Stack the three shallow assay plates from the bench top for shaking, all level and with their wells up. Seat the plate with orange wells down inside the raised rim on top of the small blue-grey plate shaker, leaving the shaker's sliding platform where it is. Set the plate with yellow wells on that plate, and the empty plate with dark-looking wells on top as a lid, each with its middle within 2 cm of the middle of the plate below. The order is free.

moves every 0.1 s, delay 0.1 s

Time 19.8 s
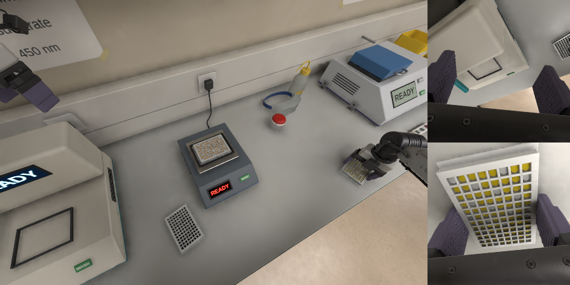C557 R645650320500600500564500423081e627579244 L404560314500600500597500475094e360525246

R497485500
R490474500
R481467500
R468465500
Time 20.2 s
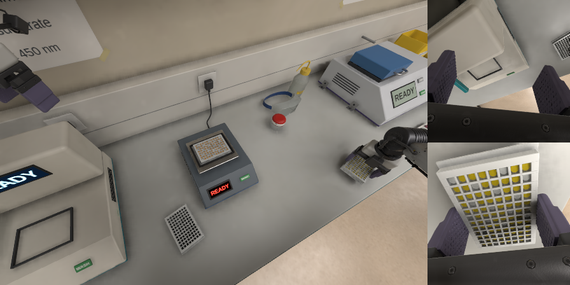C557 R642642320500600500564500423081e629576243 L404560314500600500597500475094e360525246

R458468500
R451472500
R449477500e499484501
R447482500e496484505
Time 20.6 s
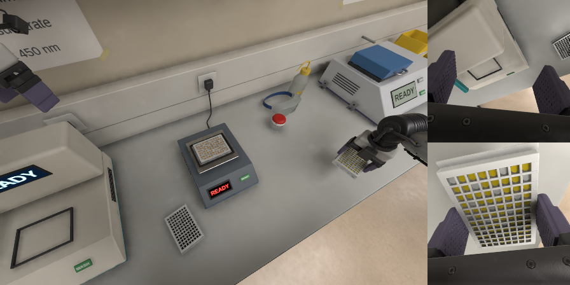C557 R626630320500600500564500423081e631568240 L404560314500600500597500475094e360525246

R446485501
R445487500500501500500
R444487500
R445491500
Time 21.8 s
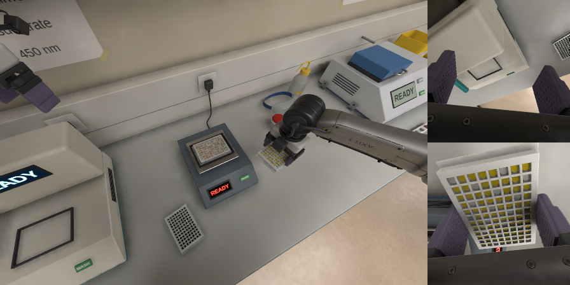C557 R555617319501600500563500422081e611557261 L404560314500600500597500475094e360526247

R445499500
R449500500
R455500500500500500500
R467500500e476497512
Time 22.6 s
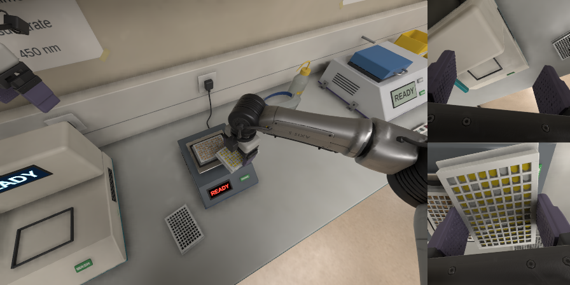C557 R521617318500600500562500422081e589557275 L404560314500600500597500475094e360526246

R495499503500502500500
R488499507500503500500
R476500513500506500500
R466502517500509500500
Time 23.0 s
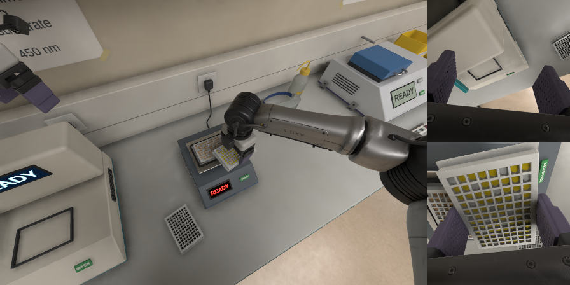C557 R517617320500600500559500419081e586557276 L404560314500600500597500475094e360526246

R460504520500510500500
R461508520501510500500
R472513514501507500500
R485516508501504500500
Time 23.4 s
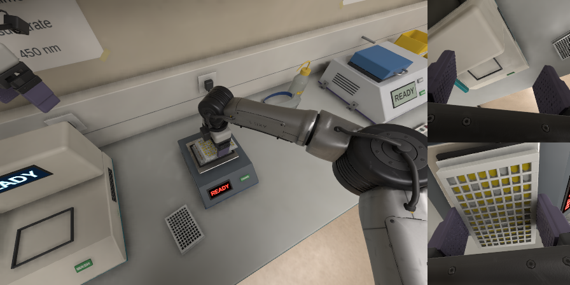C557 R501620328500600500547500412081e569560281 L404560314500600500597500475094e360526246

R495514504
R499511501
R500508500
R500505500
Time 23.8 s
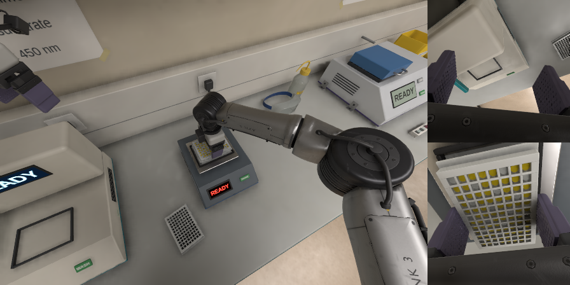C557 R498625329500600501545500411081e564564282 L404560314500600500597500475094e360526246

hold
hold
R500500500500501500513
hold
hold
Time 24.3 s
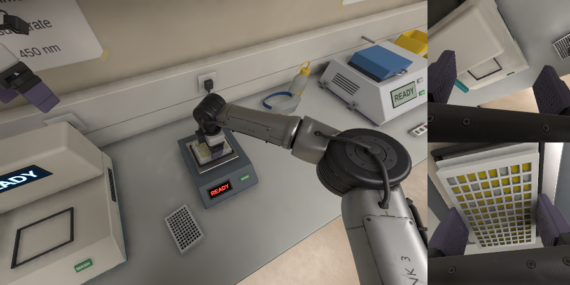C557 R498626329500600500544500410081e564565282 L404560314500600500597500475094e360526246

hold
hold
hold
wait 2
R500494499
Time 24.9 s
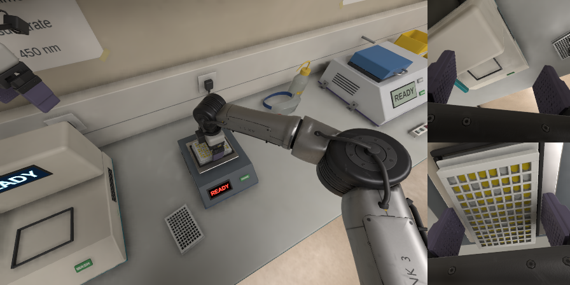C557 R498626329500600501544500410094e564565282 L404560314500600500597500475094e360526246

R499488498500501500500
R498480494500504500500
R495475488500508500500
R492476482500512500500
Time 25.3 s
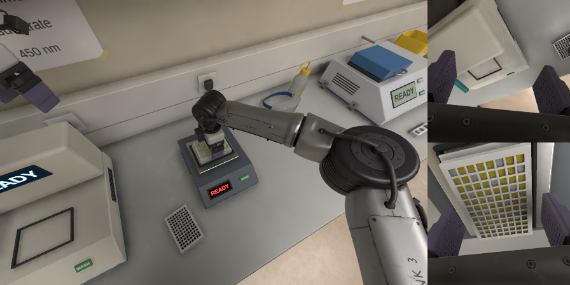C557 R498621328500600501542500409094e564561282 L404560314500600500597500475094e360526246

R490481477499515500500
R490488474499517500500e502483497
R490492473500518500500e500485498
R489496473500518500500
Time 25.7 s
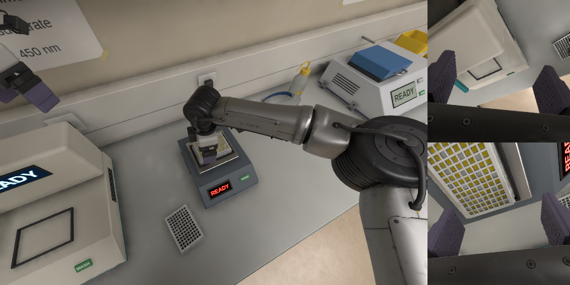C557 R494613318500600500521500402094e566554281 L404560314500600500597500475094e360526246

R488498472500518501500
R489500472499518500500
R489502473499518500500
R488504473500518500500
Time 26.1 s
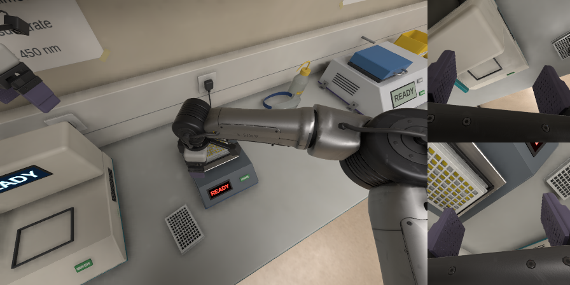C557 R490612306500600500494500400094e566550280 L404560314500600500597500475094e360526246

R489506473500518500500
R489507473500519500500
R489509473500518500500
R488511473500518500500
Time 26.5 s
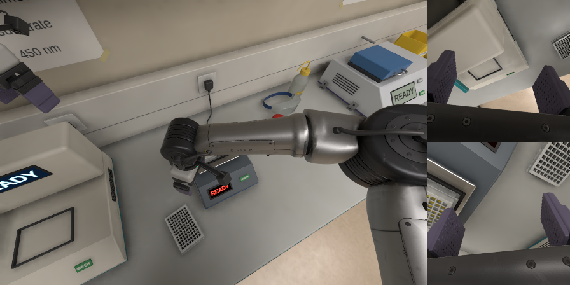C557 R485614294500600500466500406094e563548280 L404560314500600500597500475094e360526247

R488513473499518501500e488498501
R489515472499518500500
R490517472500518500500
R489521473500518500500
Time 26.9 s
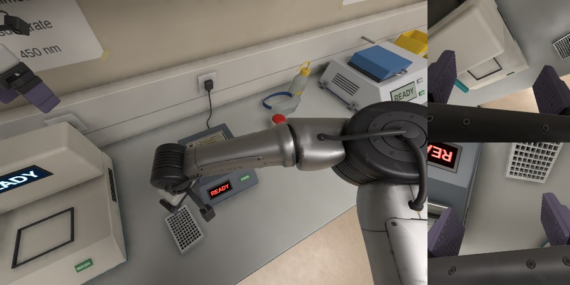C557 R480620282500600500442500419094e557548281 L404560314500600500597500475094e360526246

R489525474500518500500
R491530478500515500500
R493531483500511500500
R496525491500506500500
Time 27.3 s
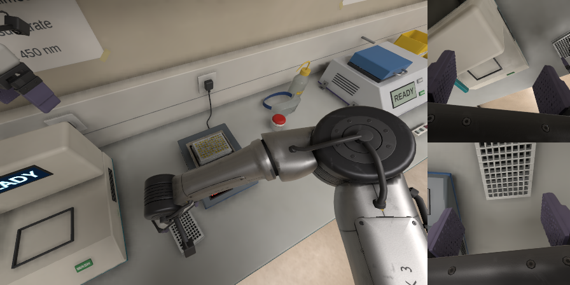C557 R476629272500600500425500434094e550552281 L404560314500600500597500475094e360526247

R498516497
R500508499
hold
R500500500
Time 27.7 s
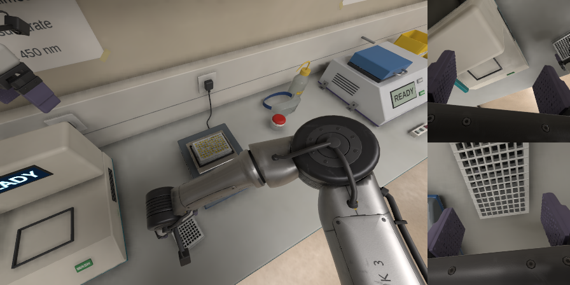C557 R475639268501600500420501440094e546556282 L404560314500600500597500475094e360526247

hold
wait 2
R502504497500501500500
R504508494
R505514492
